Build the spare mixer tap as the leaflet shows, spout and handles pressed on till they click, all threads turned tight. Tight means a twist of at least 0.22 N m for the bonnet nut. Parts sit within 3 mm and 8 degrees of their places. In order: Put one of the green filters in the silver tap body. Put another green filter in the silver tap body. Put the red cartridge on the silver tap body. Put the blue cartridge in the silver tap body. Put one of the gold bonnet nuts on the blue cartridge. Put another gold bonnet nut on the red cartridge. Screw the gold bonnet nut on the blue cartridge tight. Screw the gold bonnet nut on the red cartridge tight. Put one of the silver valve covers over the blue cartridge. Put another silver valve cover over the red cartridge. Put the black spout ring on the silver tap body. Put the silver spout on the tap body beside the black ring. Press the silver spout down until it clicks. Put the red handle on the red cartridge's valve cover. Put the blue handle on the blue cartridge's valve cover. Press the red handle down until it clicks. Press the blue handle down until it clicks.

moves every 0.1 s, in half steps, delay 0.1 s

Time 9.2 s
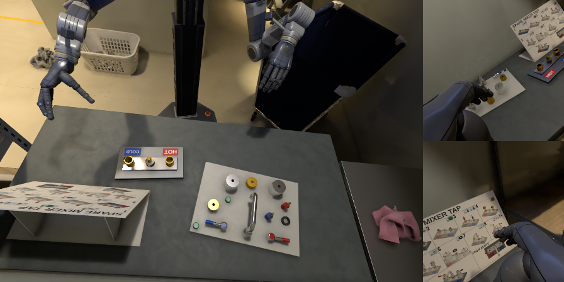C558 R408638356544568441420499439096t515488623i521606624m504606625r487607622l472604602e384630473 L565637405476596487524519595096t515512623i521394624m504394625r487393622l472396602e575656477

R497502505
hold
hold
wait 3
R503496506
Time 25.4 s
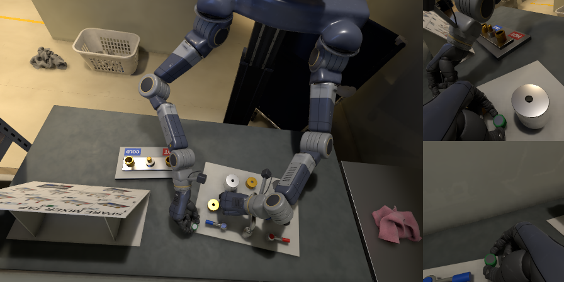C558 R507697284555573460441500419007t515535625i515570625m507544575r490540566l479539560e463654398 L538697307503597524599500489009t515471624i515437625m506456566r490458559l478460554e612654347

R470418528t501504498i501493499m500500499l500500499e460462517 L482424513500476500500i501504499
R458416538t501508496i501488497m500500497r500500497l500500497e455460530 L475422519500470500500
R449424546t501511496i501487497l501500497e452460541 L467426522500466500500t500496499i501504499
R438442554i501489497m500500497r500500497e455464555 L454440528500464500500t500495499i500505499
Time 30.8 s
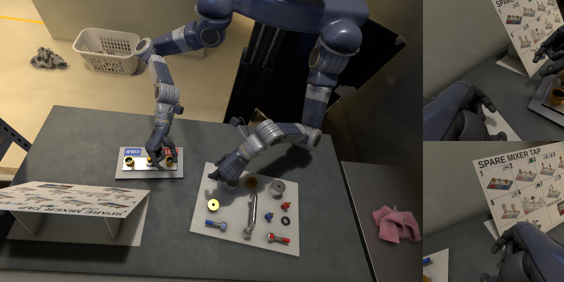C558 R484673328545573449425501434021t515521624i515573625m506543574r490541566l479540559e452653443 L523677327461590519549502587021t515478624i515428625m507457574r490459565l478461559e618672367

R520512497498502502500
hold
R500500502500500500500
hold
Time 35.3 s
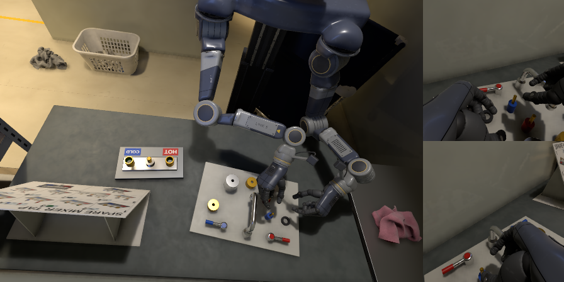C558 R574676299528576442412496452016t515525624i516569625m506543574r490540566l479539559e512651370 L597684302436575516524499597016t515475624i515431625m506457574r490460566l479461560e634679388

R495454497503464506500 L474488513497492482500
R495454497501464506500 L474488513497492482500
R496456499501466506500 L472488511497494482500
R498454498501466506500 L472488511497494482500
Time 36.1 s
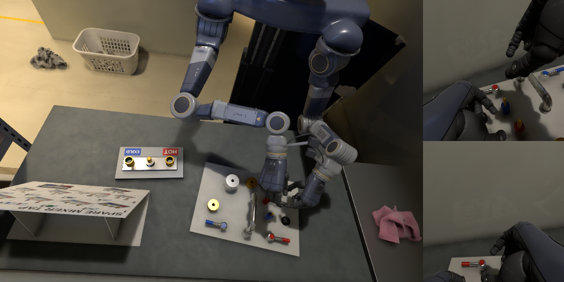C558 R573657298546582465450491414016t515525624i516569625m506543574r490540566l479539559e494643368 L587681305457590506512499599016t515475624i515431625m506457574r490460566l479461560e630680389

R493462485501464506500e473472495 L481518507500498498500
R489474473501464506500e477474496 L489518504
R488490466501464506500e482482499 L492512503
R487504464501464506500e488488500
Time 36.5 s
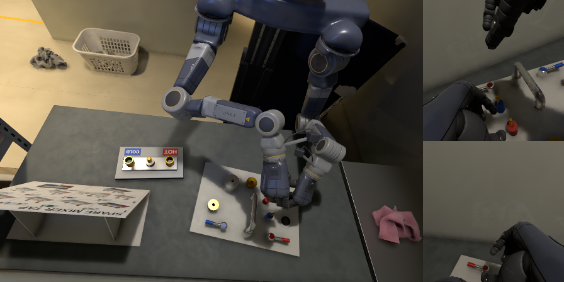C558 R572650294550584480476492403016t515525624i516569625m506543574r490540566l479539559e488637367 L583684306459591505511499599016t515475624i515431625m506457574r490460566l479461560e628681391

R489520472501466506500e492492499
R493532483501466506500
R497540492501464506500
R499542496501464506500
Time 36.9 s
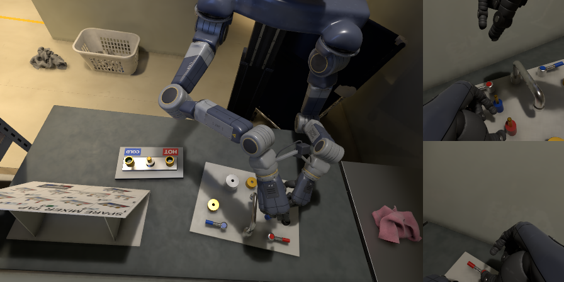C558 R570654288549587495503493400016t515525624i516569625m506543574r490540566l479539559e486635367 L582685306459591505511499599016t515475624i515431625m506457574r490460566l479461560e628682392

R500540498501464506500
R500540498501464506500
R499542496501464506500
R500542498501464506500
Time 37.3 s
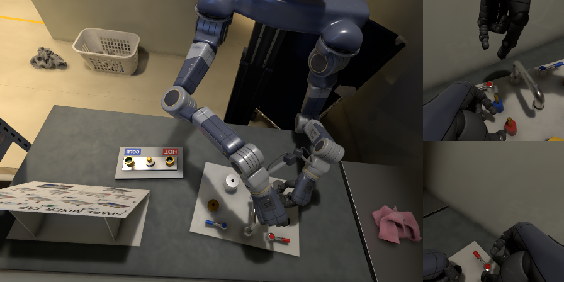C558 R570663287545589510531495405016t515525624i516569625m506543574r490540566l479539559e489637366 L582685306459591505511499599016t515475624i515431625m506457574r490460566l479461560e628682391

R500542498501464506500
R500542498501464508500
R502542500501466508500
R504540501499468506500
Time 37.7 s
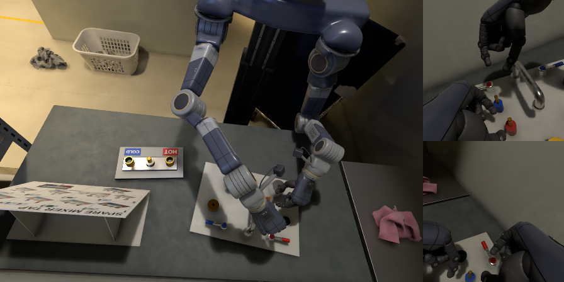C558 R570673287536590523555499417016t515525624i516569625m506543574r490540566l479539559e498636364 L582685306459591505511499599016t515475624i515431625m506457574r490460566l479461560e628682391

R505542505499476504500
R506542509
R504534509500498500500
hold
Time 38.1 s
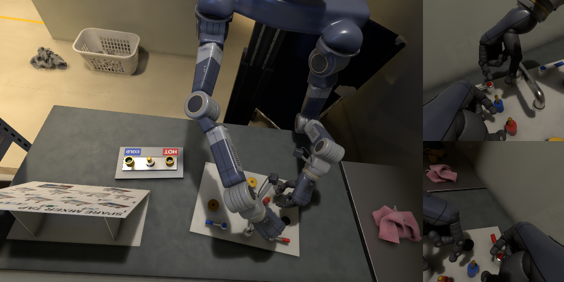C558 R571682287529591529569501427016t515525624i516569625m506543574r490540566l479539559e508635362 L583685306459591505511499599016t515475624i515431625m506457574r490460566l479461560e628682392

hold
R499498504
hold
hold
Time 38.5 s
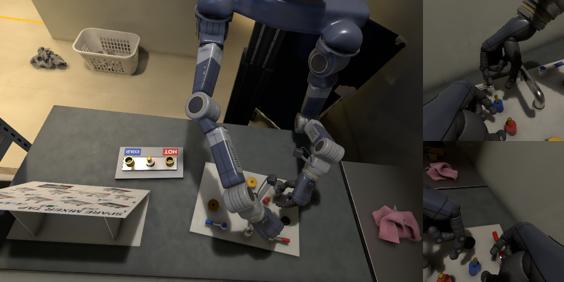C558 R571685288529591529569501428016t515525624i516569625m506543574r490540566l479539559e508636362 L582685306459591505511499599016t515475624i515431625m506457574r490460566l479461560e628682392

R506508511 L489508504498502500500
R516518520498500500500 L478518504
R518522521 L476522504
R516522520e497512507 L478522504
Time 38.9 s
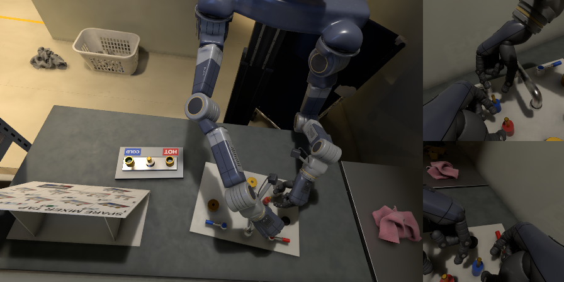C558 R573687289529591528569500428016t515525624i516569625m506543574r490540566l479539559e507638363 L580687306459591505512500599016t515475624i515431625m506457574r490460566l479461560e627682393

R511522516e499508504 L483522505
R506520511 L489518504
R503510508 L494510503
hold
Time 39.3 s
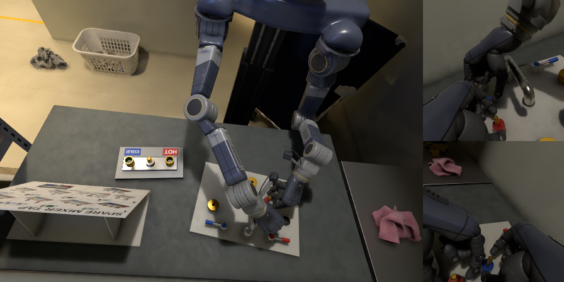C558 R576692292529591528569500427016t515525624i516569625m506543574r490540566l479539559e507641365 L577692307459591505512500599016t515475624i515431625m506457574r490460566l479461560e625683395

hold
hold
Rt500504500i499497500 Lt500495500i500504500
hold
Li500505500
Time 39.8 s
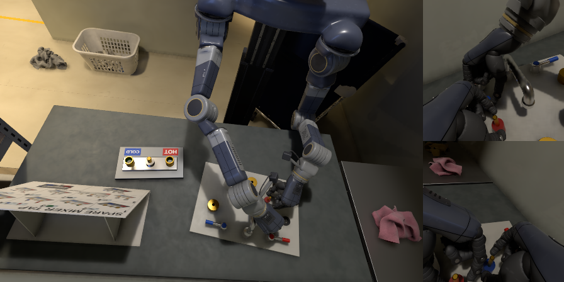C558 R576692292529591528569500427014t515526624i515568625m506543574r490540566l479539559e507641365 L577692307459591505512500599014t515473624i516433625m506457574r490460566l479461560e625683396

Rt500503500i500496500 Lt500496500i500505500
Rt500503500 Lt500497500i500505500
Ri501496500 Lt500497500i500505500
Rt500503500i501496500 Lt500496500i500505500
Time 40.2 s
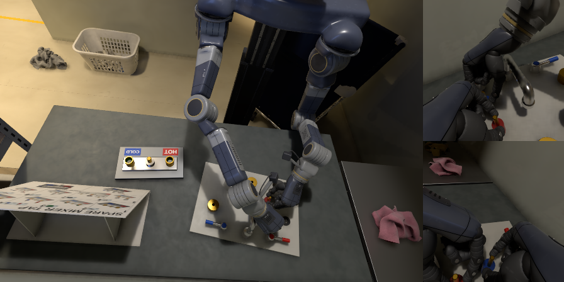C558 R576692292529591528569500427008t515530624i515564625m506543574r490540566l479539559e507641365 L577692307459591505512500599006t515469624i516439626m506457574r490460566l479461560e625683396

Rt500503500 Li501505500
Ri500496500 Lt500496500i501505500
Rt500503500i500496500 Lt500496500i501505500
Rt500503500i500496500 Lt500496500i501506500
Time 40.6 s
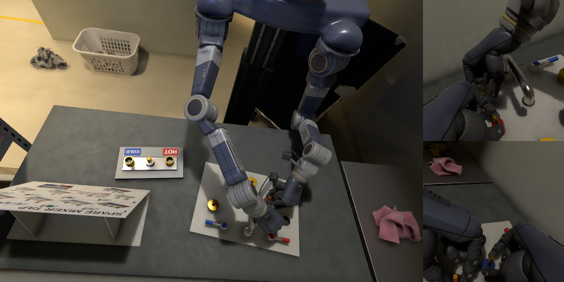C558 R576692292529591528569500427003t515533624i516560625m506543574r490540566l479539559e507641365 L577692307459591505512500599000t515465624i516444626m506457574r490460566l479461560e625683396

Ri500496500 Lt500497499i500504498
Rt499503500i500496500 Lt500494498i500507497m500500497r500500497l500500497
Rt500503500i501496500 Ll501500497
Rt500501499i500498499 Lt500492498i501507498m500500497r500500497
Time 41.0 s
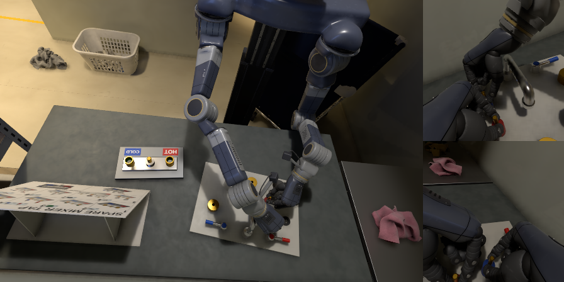C558 R576692292529591528569500427000t515535624i516556626m506543574r490540566l479539559e507641365 L577692307459591505512500599000t515464624i516445625m506457573r490460565l478461558e625683396

Rt501505498i501494497m500500498r500500498l500500498 Lt501494499i501506499m500500497r500500497l501500498
R497486505m500500497r500500497 L498486502m500500497
R497460505t501507498i501494498l500500497 L498464502r500499498l500499498
R485434507500504500500i501495499m500500497r500500497 L489440506
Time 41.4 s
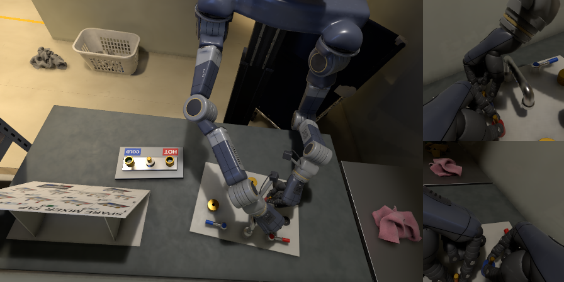C558 R576690292529591528569500427000t515536624i516555625m506543572r490540564l479539558e506641365 L577690307459591505511500599000t515464625i516445626m506457569r490460561l479461556e625683395

R466416514500510500500m500500497r500500497l500500498 L475422510e524482443
R451410521500516500500m500500497l500500498 L464414515e524474429
R441408523500518500500m500500497r500500497l500501498 L453412521500500498500
R435412526500518500500e426482517 L441418525
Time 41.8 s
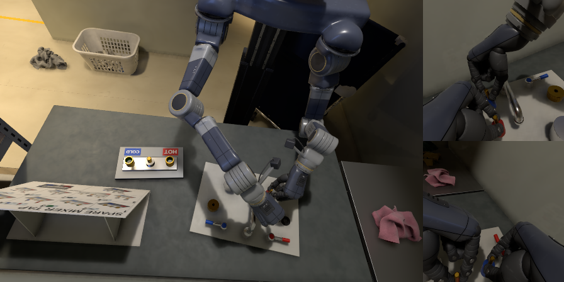C558 R568672295531592525562500421000t515536624i516555625m507544568r490540561l479540555e494639366 L571674309459591504511500599000t515464625i516445626m506457568r490459561l479460555e629679384

R430418527500518500500m500501498r500501498l500501498e427480521 L432430528
R420432530502518500500e430488529 L420448532t501493498i501507498
R411446534502520500500e431496537 L411468534i501508497m500499499r499499499
R403462537500520500500m500500499r499501499e431504547 L405486537t501492497m500499498l500500499
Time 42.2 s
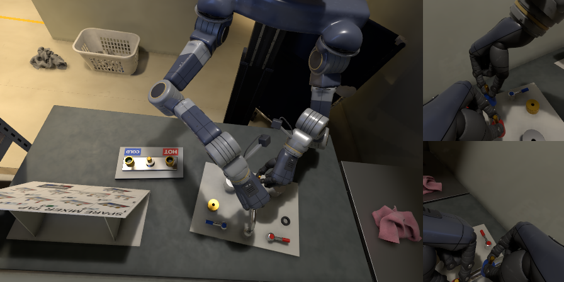C558 R552656301535592520550500413000t515536624i517555625m507544566r490541559l478541553e478635371 L555660315460591504511500599000t515464625i516445626m506457568r490459561l479460555e626672367

R399478538500518500500e434510554 L403496537t501493498r500499498
R397490539500518500500e441516559 L405498537t501494498i501505498r500500499
R397496539502518500500e448522564 L405498539
R397498537502518500500e453520565 L407500539m500500501r500500501l500500501
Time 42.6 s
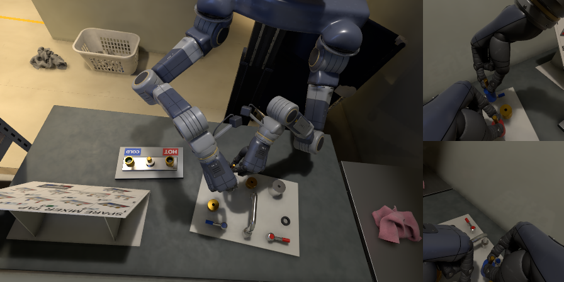C558 R529652309538592514536499407000t515536624i517555625m507544566r490541558l478541553e463638383 L533659323460592504511500599000t515464625i516446626m506456567r490458559l478460554e615667359

R399498536500518500500e457516567 L407500537
R399500538500518500500e463514567 L407500537
R399498538500518500500 L407500537
R399498538502520500500 L409512536
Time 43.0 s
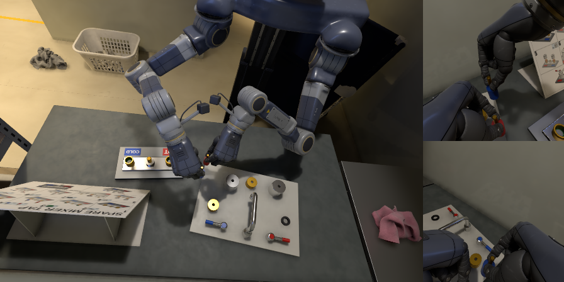C558 R506652316540591508522499402000t515536624i517555625m507544566r490541558l478541553e453642399 L512659331460592504511500599000t515464624i516445626m506456568r490458560l478460555e600661355

R399498538502520502500 L415528535
R399500538500518502500e482506560 L422544532e456492514
R399498536500518502500e484502560 L434556526e466498516
R401500536500520500500e489504553 L451556519i501507498e476504516
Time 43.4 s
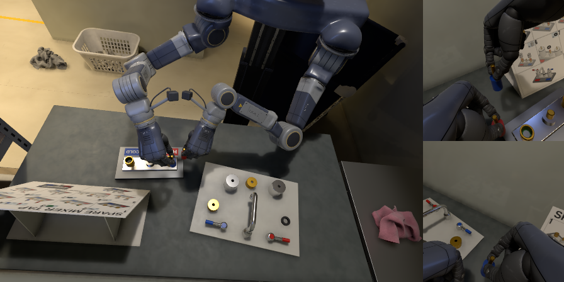C558 R483652325540591502507500400000t515536624i517555625m507544566r490541558l478541553e449645414 L493667338460592504511500599000t515464624i516445626m506456568r490458560l478460555e587658357

R401502538500520500500e493504550 L468548514t502493498i501508498l501500499
R401508538500518502500e496506547 L485530507t502492498m500500499r500500499
R405520535500518502500e499510543 L498512502t502493499
R409536534500520500500e505516542 Lt501494499i501507498
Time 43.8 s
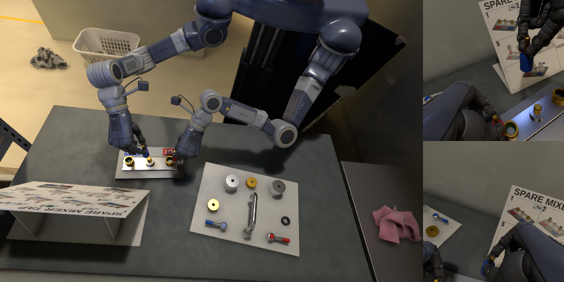C558 R460653332540591496492500400000t515536624i517555625m507544566r490541558l478541553e447646426 L486676341460592504511500599000t515464624i516446626m506456567r490458560l479460554e583659360

R415550533500520500500 Li501506498
R422562530500518500500 Lt501494498m500500501
R428568527500518502500 Lr500500501l500500501
R449564521500516502500
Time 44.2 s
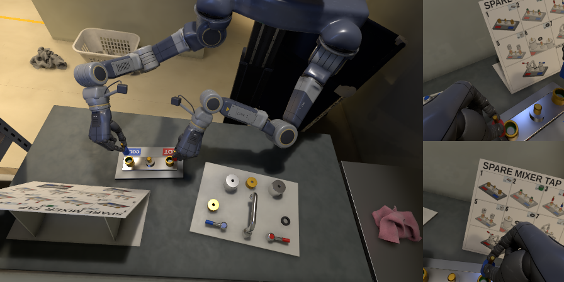C558 R441666339540591491477500403000t515536624i517555625m507544566r490541558l478541553e450652434 L486676341460591504511500599000t515464625i516446626m506456567r490458559l479460554e584659360

R481554509t502505499r500501500
R502536502
R506514501
Re496494503
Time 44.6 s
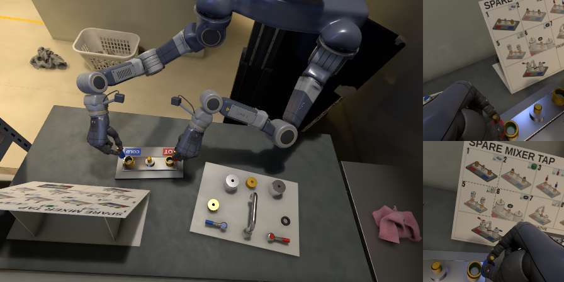C558 R436676341539591489472500404000t516536624i517555625m507544566r490542558l478541553e454657437 L486676341460591504511500599000t515464625i516446626m506456568r490458560l479460555e584659360

hold
hold
hold
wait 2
R506496501 L504498499
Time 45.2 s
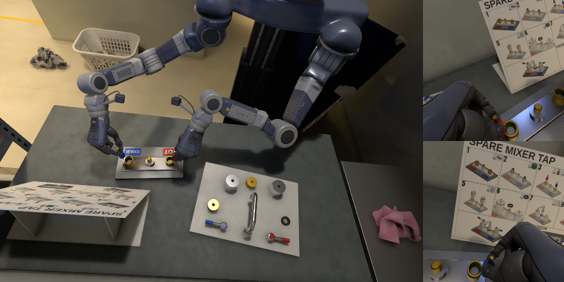C558 R436676341539591489472500404000t516536624i517555625m507544566r490542558l478541553e454657438 L486676341460591504511500599000t515464625i516446626m506456568r490458560l479460555e584659360

L506498499
hold
R504498501
hold
hold
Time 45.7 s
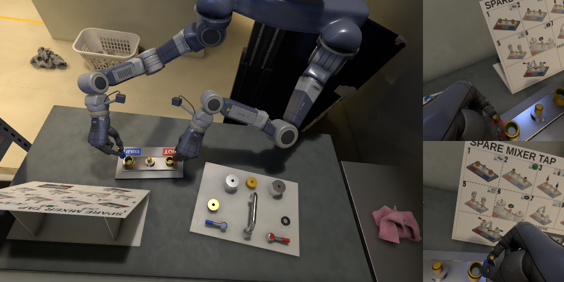C558 R437676341539591489472500404000t516536624i517555625m507544566r490542558l478541553e454657438 L487676340460591504511500599000t515464625i516446626m506456568r490458560l479460555e584659360

R512500498 L492502503498500502500
R524504496498502502500 L481506505496498503500
R528508495 L477506506494498501500
R524506496 L479504506496500503500
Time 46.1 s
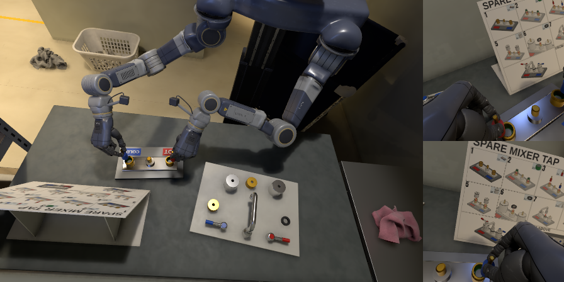C558 R440677340538592488472499404000t517536624i517555625m507544566r490542558l478541553e455658438 L484677341459591503511502599000t515464625i516446626m506456568r490458560l479460555e583659361

R516510497 L487508504498500502500
R508514499 L498514502
R502516502t500506498 L503518504
R503516504 L505518503
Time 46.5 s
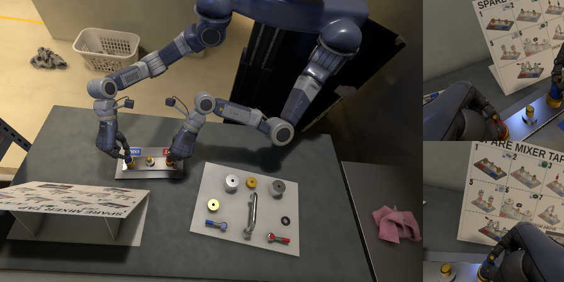C558 R442680339538592488472499404000t517536624i517555625m507544566r490542558l478541553e457660438 L481680341458591501511503599000t515464625i516446626m506456568r490458560l479460555e581659362

R501514504 L507514503
R501510504500500500500
R502506502 L502508502
R502506502 Lt501493498i501507498
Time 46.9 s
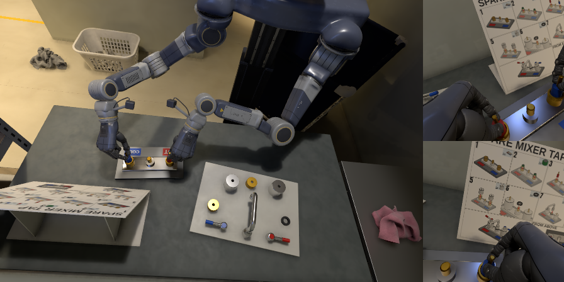C558 R442681339538592487471498404000t516536624i517555625m507544566r490542558l478541553e458661438 L482681341458591501510504599000t515464625i516445626m506456568r490458560l479460555e581660362

Ri501494498 Lt501492497i501508497
R503510504t500510497i501490496m500500499r500500499 L503512504t502487496i502512496m500500498r500500498l500500498
R503516504m500500498l500501499 L503518504i502513495m500500497
R501522504t500511497i501490496r500501498 L503524506r500499497l500499498
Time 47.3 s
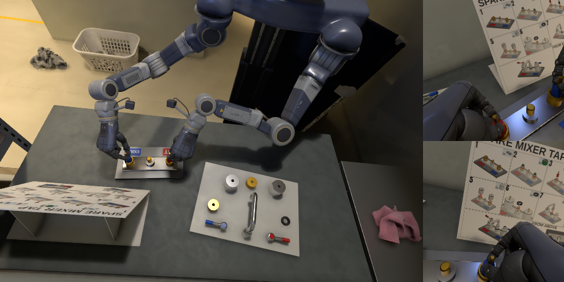C558 R442682339538592487471498404000t516536624i516555625m507544565r490542558l478541553e458662438 L481682341457590501510504599000t515464624i516446626m506456567r490458559l478460554e581660362

R501524504t501511497l500501499 L503526506m500500497l500499498
R503524504m500501499 L503528506
R503524504 L503528506r499499498
R501522506 L505524505
